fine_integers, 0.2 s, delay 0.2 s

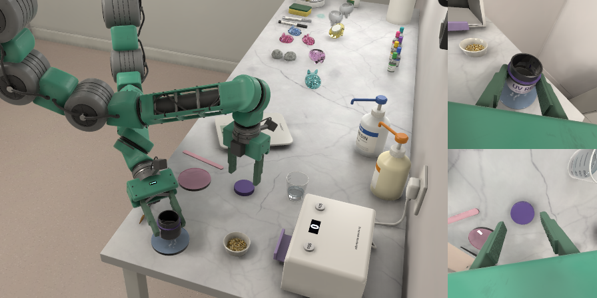R 512 -97 898, 0 0 -100, 95 -32 0, 67. L 410 -332 896, 68 -63 -36, -68 -73 0, 52. Camera 764 -996 1688, -26 75 -60, 94 34 1
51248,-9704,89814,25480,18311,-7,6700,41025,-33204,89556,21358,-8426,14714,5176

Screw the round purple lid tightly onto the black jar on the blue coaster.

51240,-9688,87339,25482,18311,-8,6699,41042,-33206,88163,21354,-8425,14717,3800
